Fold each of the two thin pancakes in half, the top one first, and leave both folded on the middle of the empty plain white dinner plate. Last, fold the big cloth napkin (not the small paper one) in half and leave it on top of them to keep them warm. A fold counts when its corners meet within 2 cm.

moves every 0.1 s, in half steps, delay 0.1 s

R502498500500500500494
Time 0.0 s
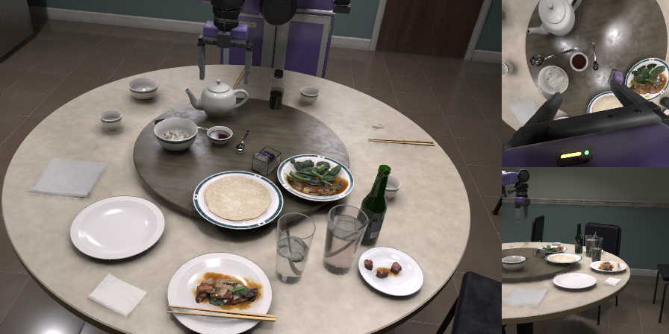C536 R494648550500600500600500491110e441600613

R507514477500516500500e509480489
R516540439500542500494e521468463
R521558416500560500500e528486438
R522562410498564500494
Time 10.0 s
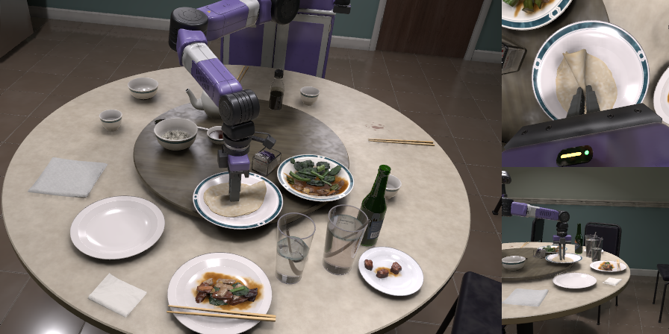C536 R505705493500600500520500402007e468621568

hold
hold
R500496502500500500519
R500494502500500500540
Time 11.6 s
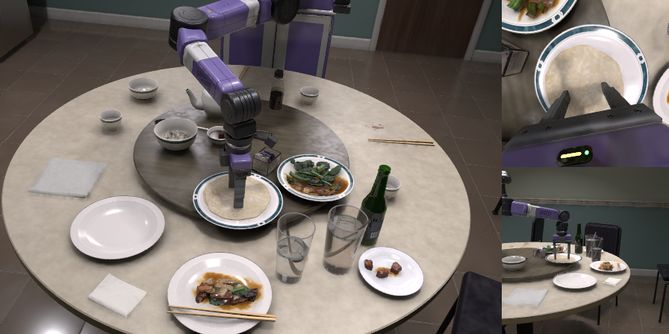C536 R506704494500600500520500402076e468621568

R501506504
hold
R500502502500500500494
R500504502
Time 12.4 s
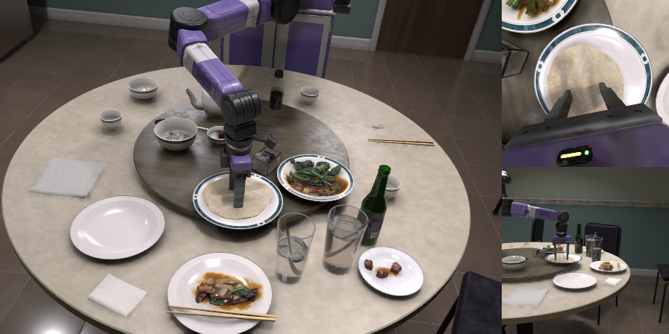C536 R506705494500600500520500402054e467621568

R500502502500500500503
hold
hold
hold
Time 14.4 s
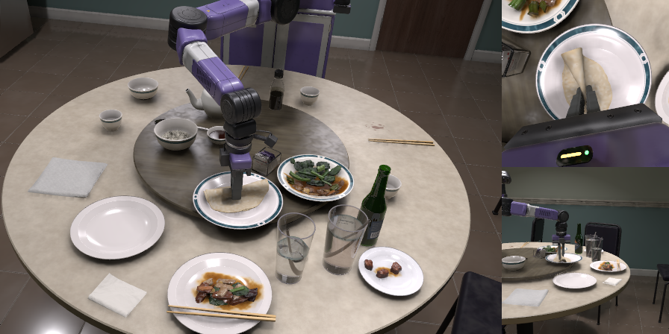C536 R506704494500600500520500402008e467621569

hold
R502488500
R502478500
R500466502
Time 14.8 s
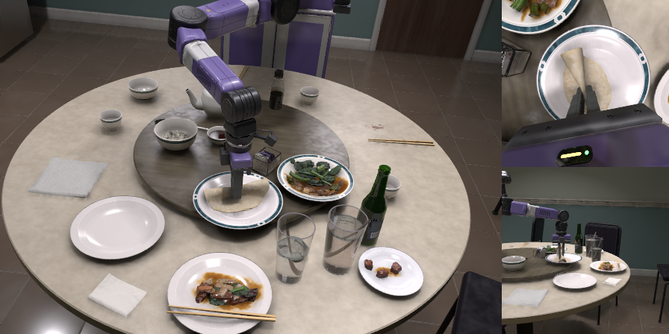C536 R506703494500600500520500402008e467620569

R500460502
R500458502
R500460500500500500509
R500470500
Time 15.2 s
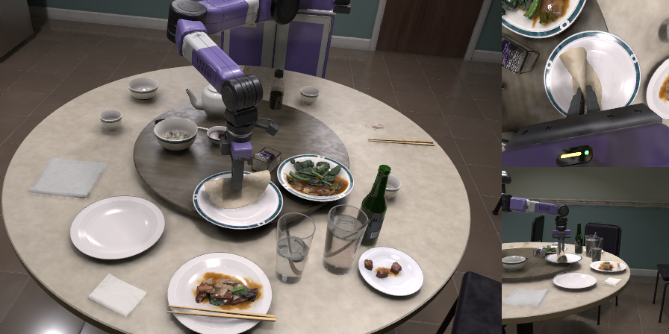C536 R506695494500600500520500402008e467616569

R500484502
R500490502
R500490500
R500488500
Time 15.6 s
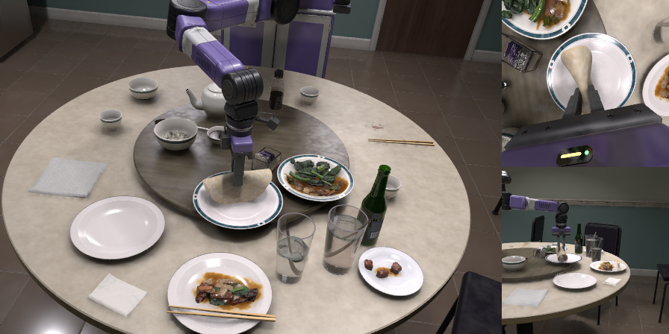C536 R506692494500600500520500402017e467614569

R500486502
R500486502
R500486502
R500486502
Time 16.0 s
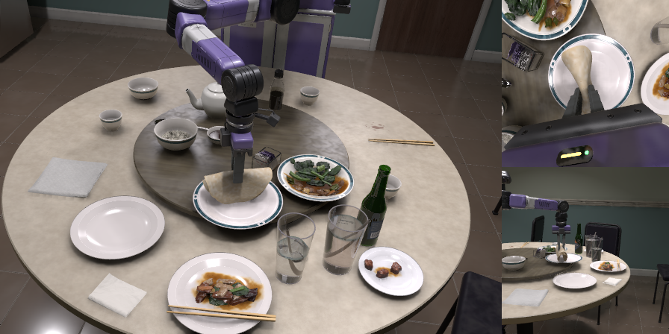C536 R506689494500600500520500402017e467612570

R500486500
R500486500
R502486502
R502486502
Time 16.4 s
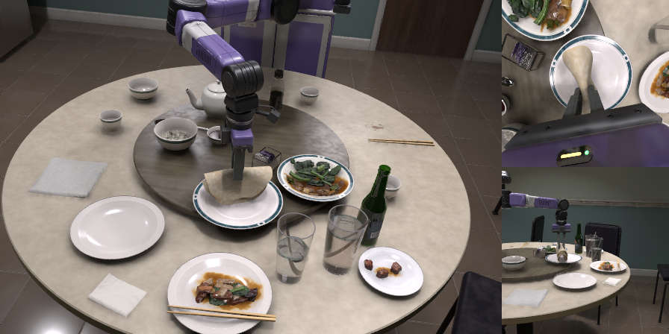C536 R506687494500600500520500402017e467611570

R500486502500500500492
R500488502500500500492
R500492500500500500492
R500494500
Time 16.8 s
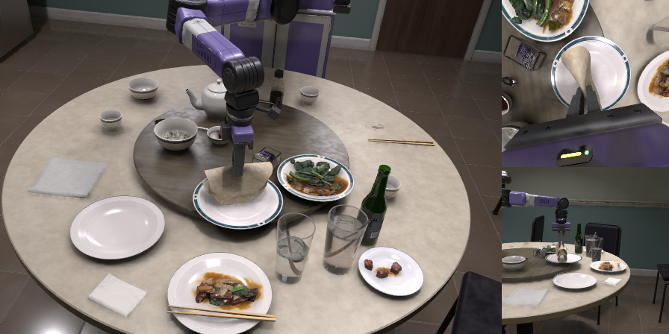C536 R506685494500600500520500402009e467610570

R500492502
R500480502
R500468502
R500456502
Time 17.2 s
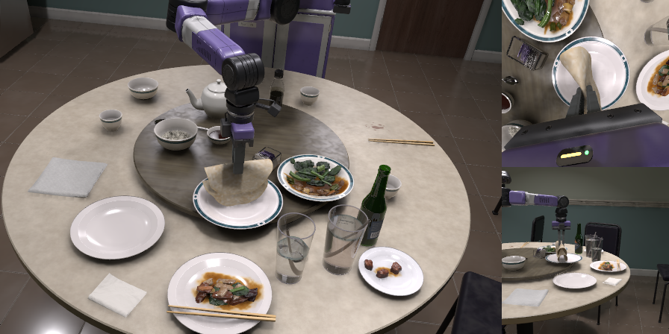C536 R506681494500600500520500402009e467608570

R500448502
R500446500
R500450500
R502468502
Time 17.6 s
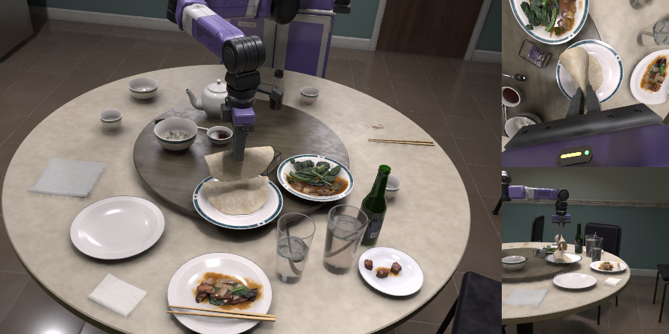C536 R506672494500600500520500402009e467603570

R502488502
hold
hold
hold
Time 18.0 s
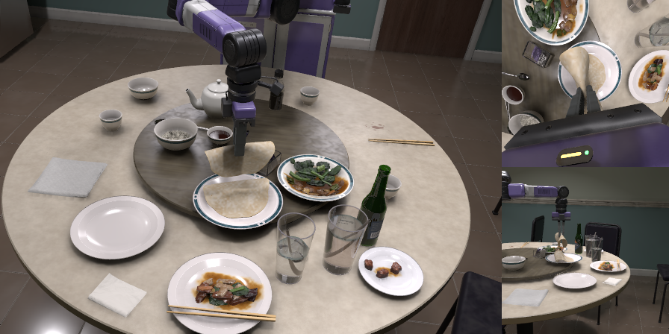C536 R506669494500600500520500402009e468601570

R475526483496500499500
R449554465490498497500
R434554459485496496500
R431538455481496495500
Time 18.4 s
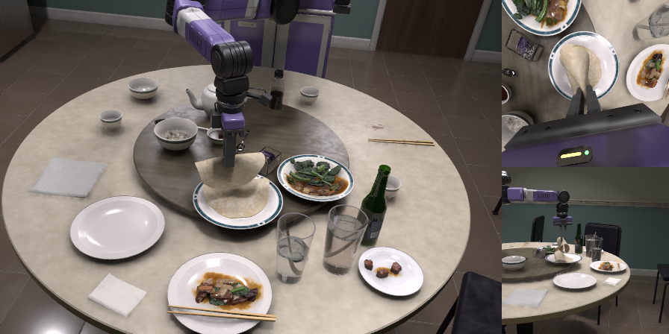C536 R499677489502600495521495402009e466606571

R427524452475494493500
R424512450471492492500
R424504448470492490500
R422502446470494490500
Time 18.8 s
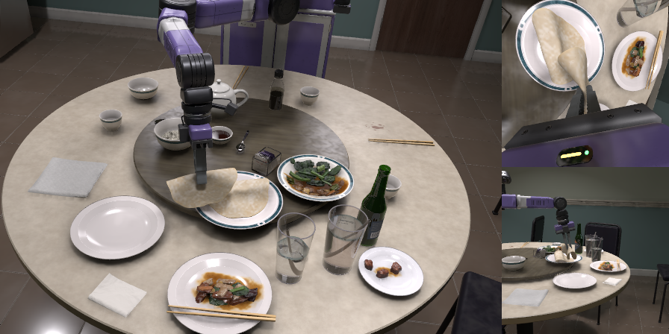C536 R481682477510596474525473407009e458616578

R422504446469494492500
R422502446469492492500
R424504448470492490500
R426506450470494490500
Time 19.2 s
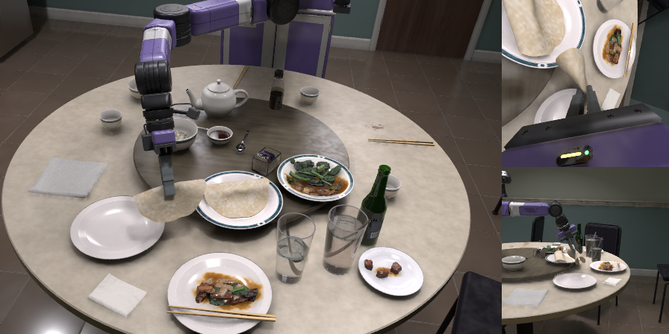C536 R465683466517589457528454416009e455622581

R428510449471494492500
R431512451471494494500
R435516453465494497500
R439516456462494499500
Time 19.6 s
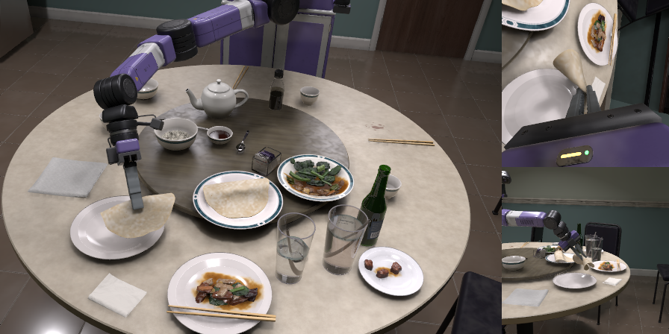C536 R449687455525576440528435430009e459632578

R462510473474496500500
R491502491490500501500
hold
hold
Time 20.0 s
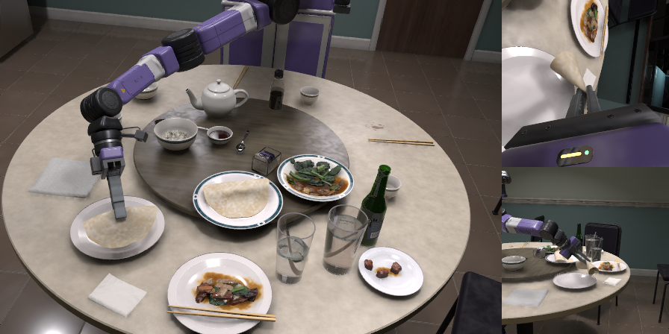C536 R442689451526566429530425441009e463638575

hold
R502496500
hold
hold
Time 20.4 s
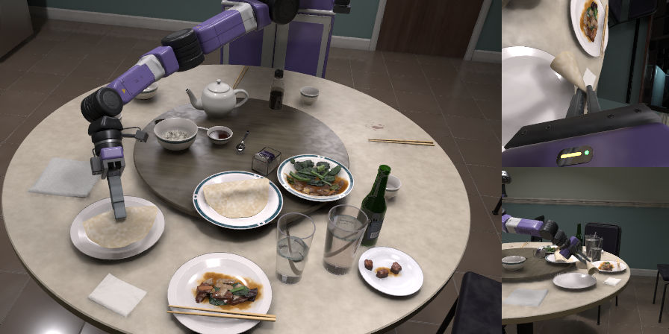C536 R442689450526566429530425441009e463638574

hold
hold
hold
R498528512
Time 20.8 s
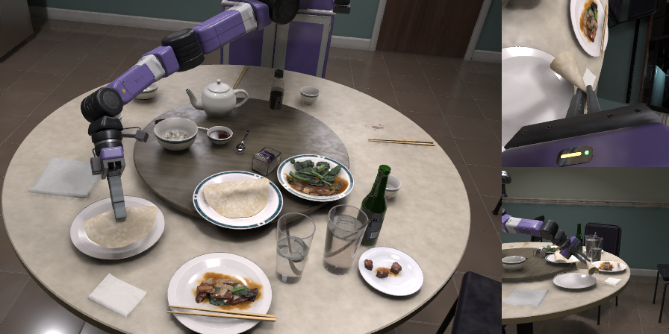C536 R442689450526566429530425441009e463638574

R493556523
R486558532504500497500
R483544539507500495497
R482532545510500497500
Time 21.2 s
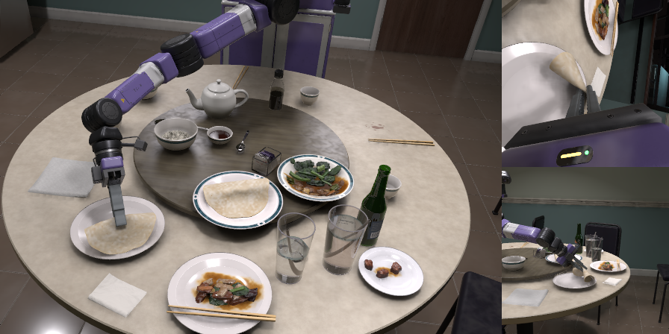C536 R439701457527567431528426439008e462644578

R482526547508500497500
R482522545504500497504
R485522538502500500497
R487520534
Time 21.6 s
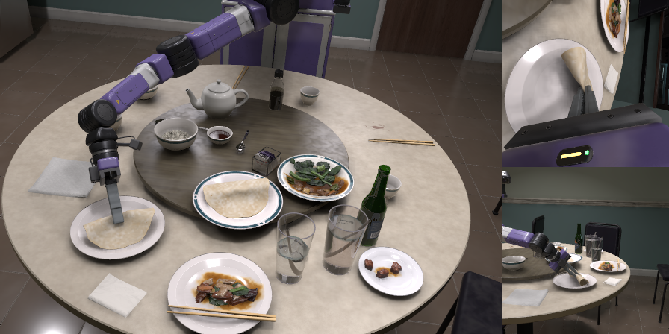C536 R436706465528569434527428436004e458647584

R490520530500498500497
R494510517
hold
hold
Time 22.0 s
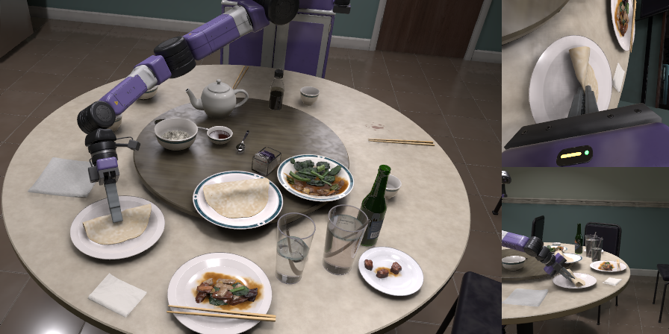C536 R434710470528569434528428436004e455650589

R502496502500500500508
hold
R500498500
hold
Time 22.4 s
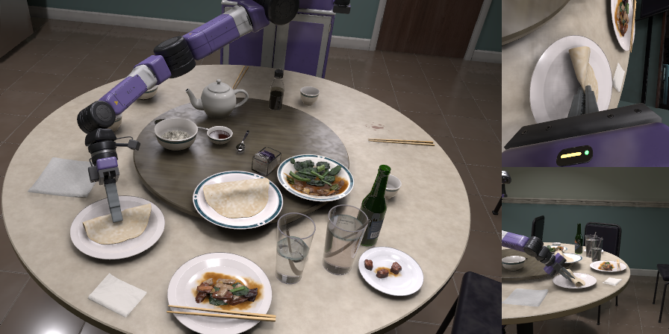C536 R434710470528569434527428436004e455650589

hold
R500496502
R500496502500500500510
R502496502500500500508
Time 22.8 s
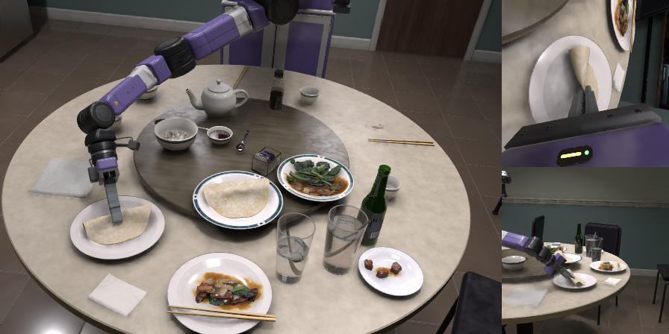C536 R434710470529569434527428436004e455650589

hold
R500498502
R500498500500500500510
R502494500
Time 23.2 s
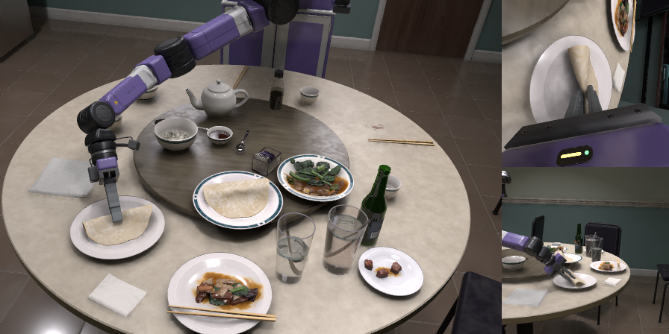C536 R434710470529569434527428436012e455650589

R502490502500500500518
R499490504
R499492506
R497490508
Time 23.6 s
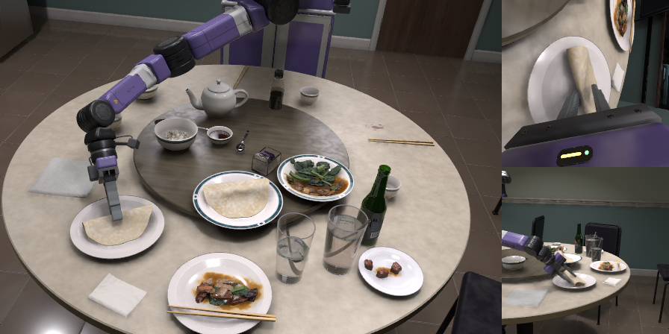C536 R434709470529569434527428436030e455649589

R496492515
R495492519
R495492519500500500497
R493492519
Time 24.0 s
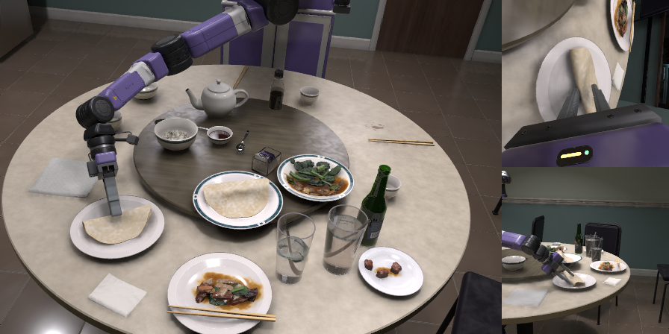C536 R432708473529569434527428436030e453650593

R493490519502504498500
R497488510510522488500
R502486500523546475495
R505488491531562465500
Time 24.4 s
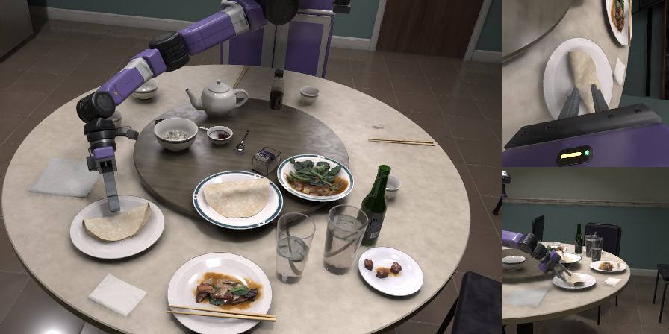C536 R431706476525572435514431429022e450649598

R506492487535570463500
R508498487539574458500
R507502489540576456508
R505504491539576458500
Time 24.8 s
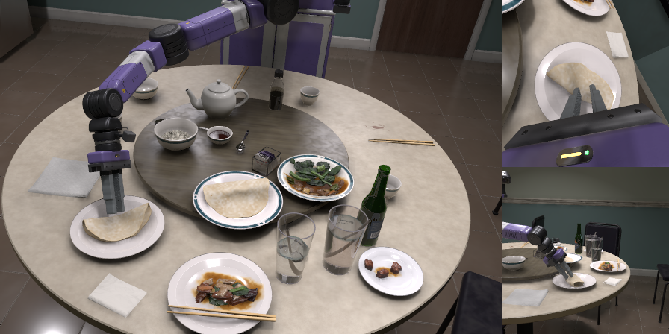C536 R432706473516582446455457422022e451641592

R505506493537574460534
R503504495528564468500
R504504497515548478531
R500502500507528489500
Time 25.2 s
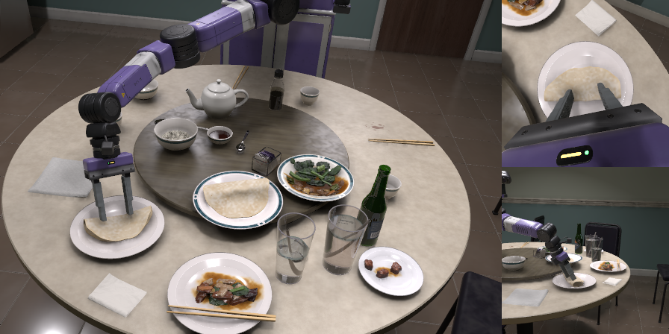C536 R433708472515590458412493453077e462635575

R500502502501512496527
R500502502
R500504502
R502508500
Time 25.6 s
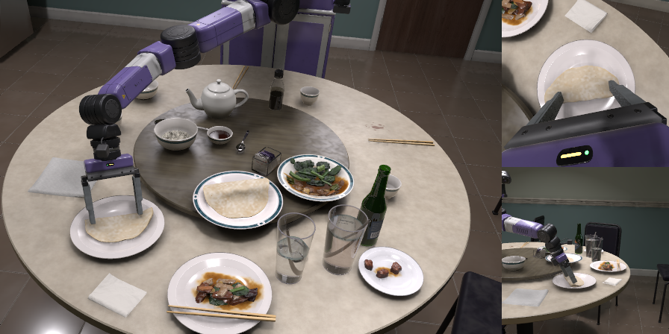C536 R433709472515590458409496458104e462636576

R500514500498498502500
R502514500
R500514502
hold
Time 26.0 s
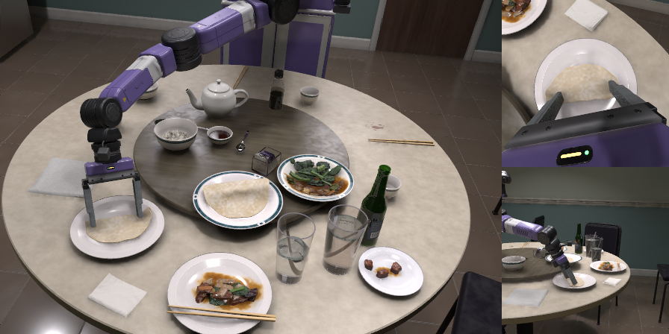C536 R433711472515589457410495458104e462637575

R503512504500500502500
hold
hold
R502510502498498502500
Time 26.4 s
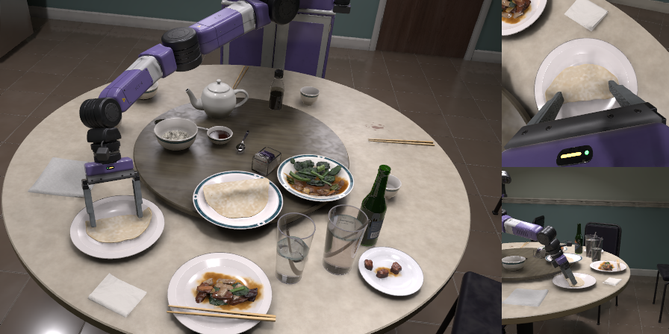C536 R433711472516589457409496458103e463637575

R502510502496498501500
R500510502496500501500
R500506502
R502500502503498504500
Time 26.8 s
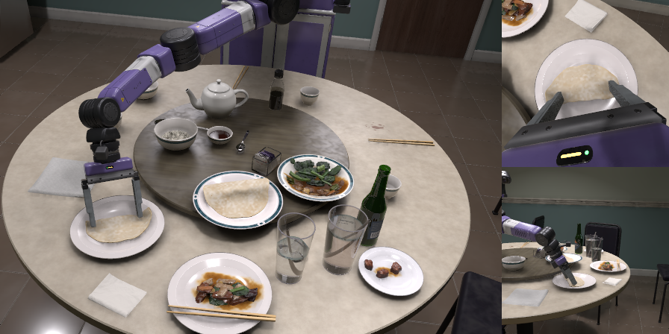C536 R433711472517588455409496459103e461638577

R502490502
R502482502503500506500
R500474502503500506500
R499454508
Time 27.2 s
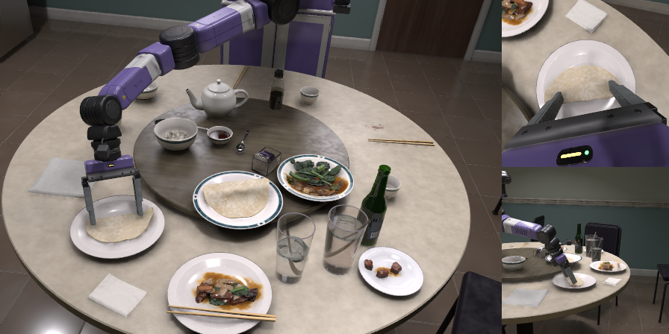C536 R433708472515589457409495458104e460636577

R501436518500504500490
R525442519506522497500
R557458514511542492482
R577474513513554490500
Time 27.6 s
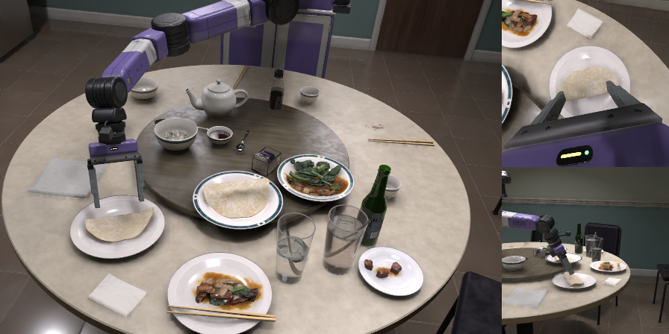C536 R439697475509591459404498473083e452628586

R585482514515560490488
R593484513516564488500
R595484513516566488488
R593484513516566488500e525474464
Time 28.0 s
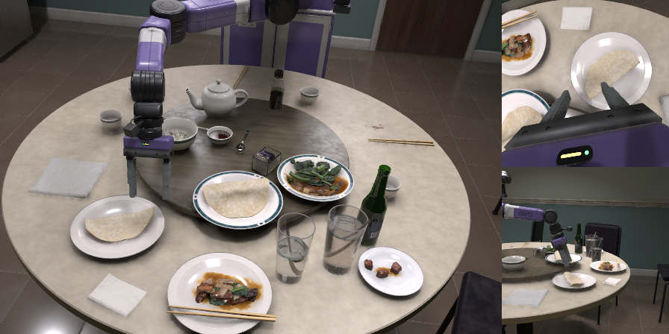C536 R456694478500594466401506515061e451622586

R592484511516566488489
R592484511518566487500
R593484513518566487488
R593484513517566490500
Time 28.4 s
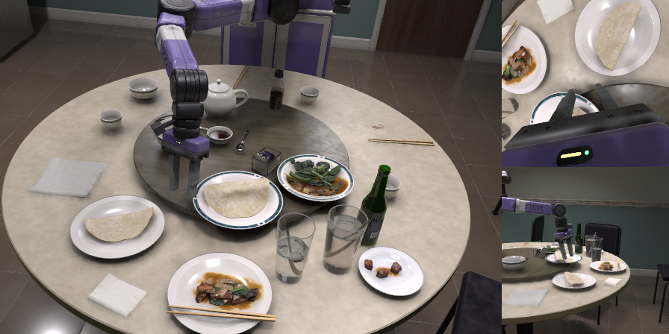C536 R478691480495598482426509566036e461615575

R593486513517566490488
R589488512516566488500
R582494511516562488490
R574508510513548492500
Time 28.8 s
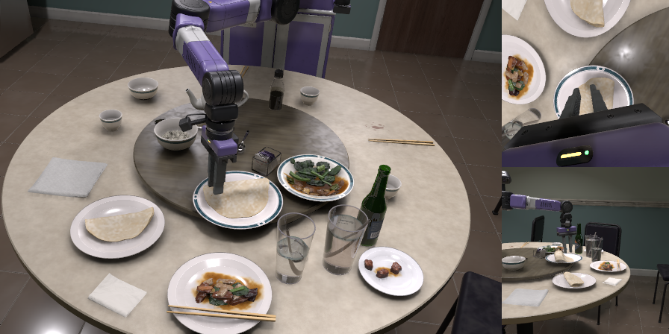C536 R496689483497600494462504592015e468613568

R564524511507528495493
R550542509504514497500
R537552507
R521538505
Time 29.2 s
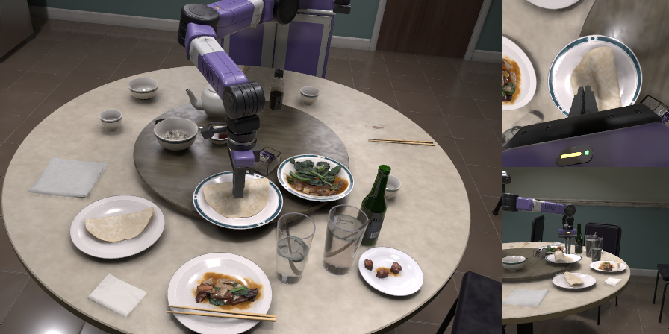C536 R509698485500600500481500598003e476618562

hold
hold
hold
R500512500
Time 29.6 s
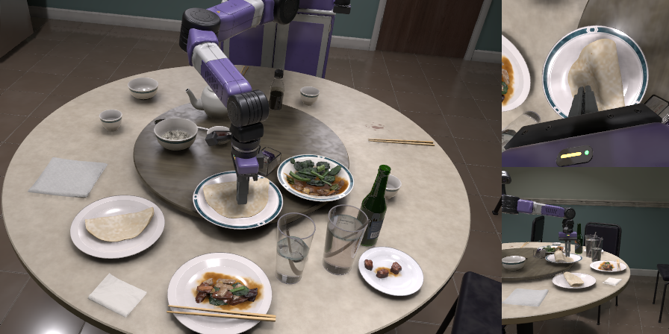C536 R510700485500600500481500598003e476619562

R500524500
R502522502
R500514500
R500510500
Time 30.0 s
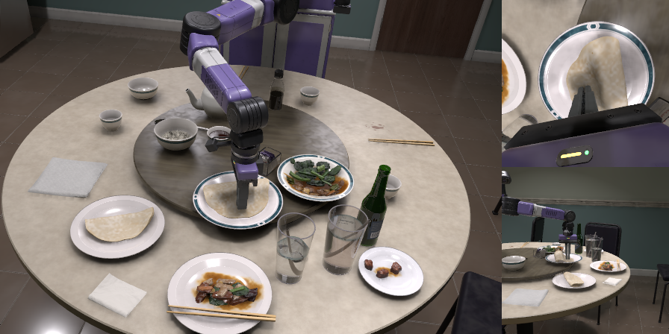C536 R510705485500600500481500598003e477621561

R500506498
R503502492
R504502485
R505502481
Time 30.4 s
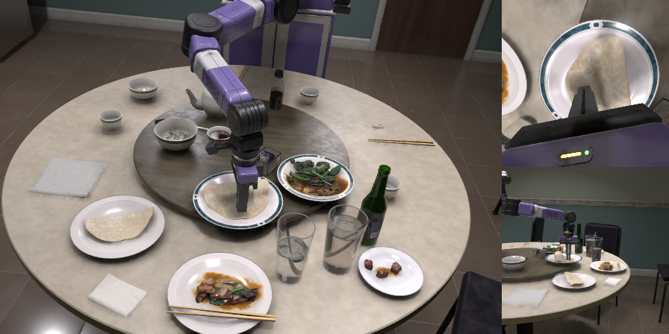C536 R511706483500600500481500598003e478622561

R505502477
R505502477
R505500479
R504500487
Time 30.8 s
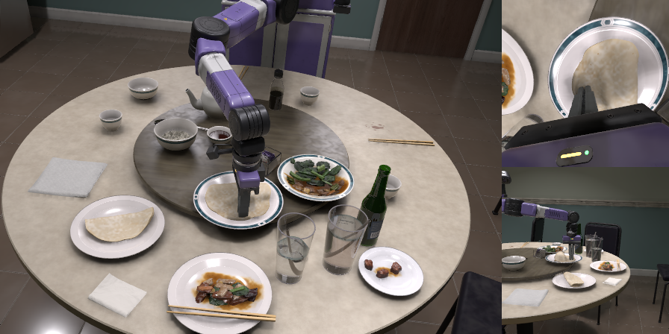C536 R512706478500600500481500598003e483623558

hold
hold
hold
R498484502
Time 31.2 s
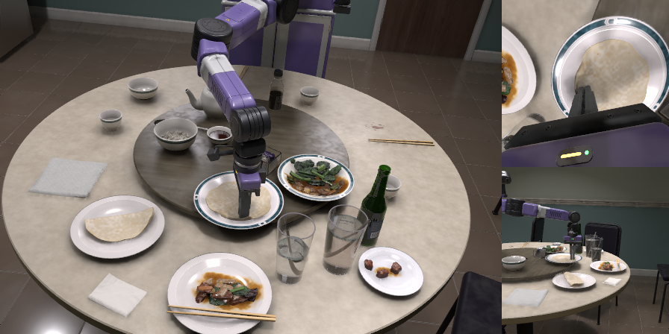C536 R512706477500600500481500598003e484623557

R495468509498500500537
R488468528
R481482549500500500540
R476498556500500500540
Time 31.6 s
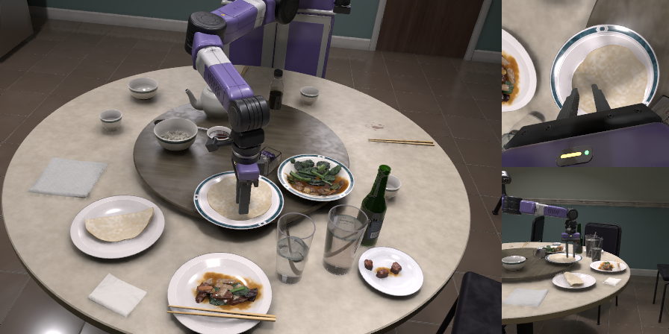C536 R509701483500600499481501598049e477619561

R477508552500500500525
R486506532
R496500513
hold
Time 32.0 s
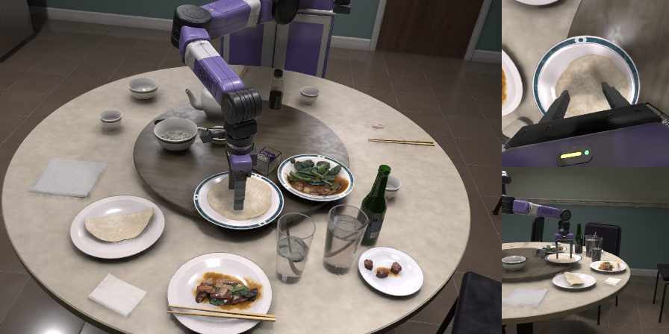C536 R506702490500600499481501598074e470619566

hold
R508504515
R516510528
R511512521
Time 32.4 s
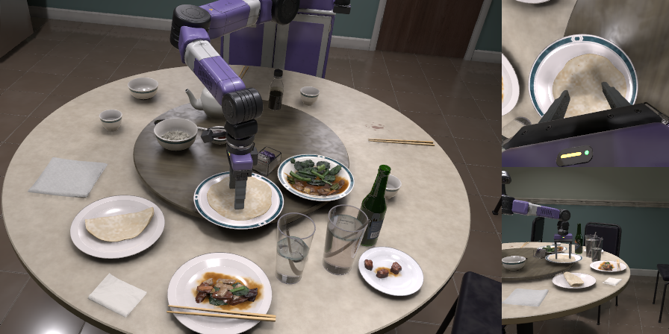C536 R508704493500600499481501598074e468619567

R505512505
R500508502
R500504502500498500494
hold
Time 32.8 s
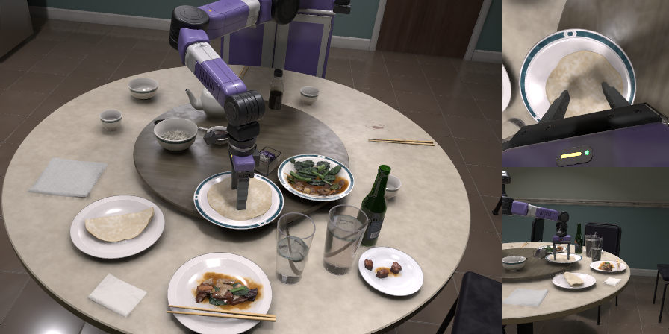C536 R508706494500600500480500598069e468620568

R500504500500500500490
R502504500500500500490
R502504502500500500495
hold
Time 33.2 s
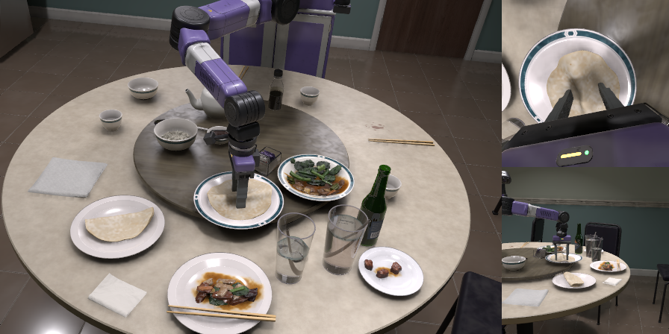C536 R508706494500600500480500598055e469620567

R500504500
R498504500
hold
hold
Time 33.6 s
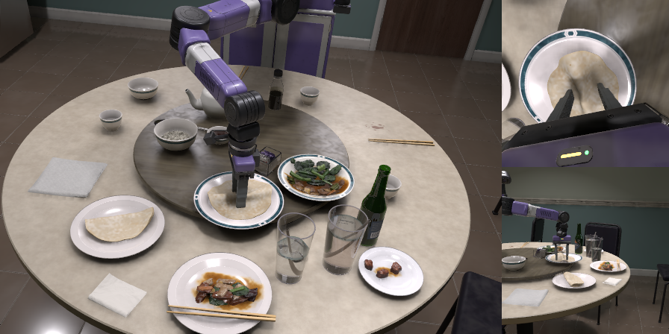C536 R508706494500600500480500598055e469620567

hold
R500502502500500500493
R500502502500500500490
R502502502500500500490
